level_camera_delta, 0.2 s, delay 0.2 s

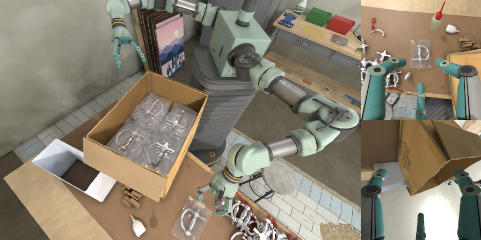R -204 504 683, 26 62 -74, 63 -69 -36, 142, tips 0 -82 147, 71 41 147, -71 41 147. L 187 658 111, -21 92 -33, -98 -20 8, 69, tips 0 42 146, 37 -21 147, -37 -21 147. Camera 940, 9 81 58, 99 -11 0

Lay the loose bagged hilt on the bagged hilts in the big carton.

R500537500 L500536500500500500501t500500500i500500500m500500500
